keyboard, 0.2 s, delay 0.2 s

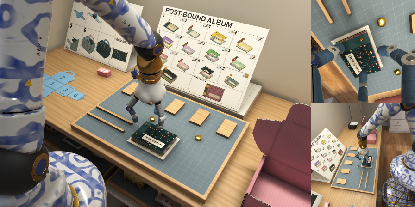R -15 558 614, 0 100 0, 100 0 6, 66, tips 0 -47 147, 33 19 146, -33 20 146. Base. Camera 658, 0 63 78, 100 0 0

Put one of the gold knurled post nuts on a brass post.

> d1 f1 w14 q18 x28 thumb 0 9 0 index 0 -1 0
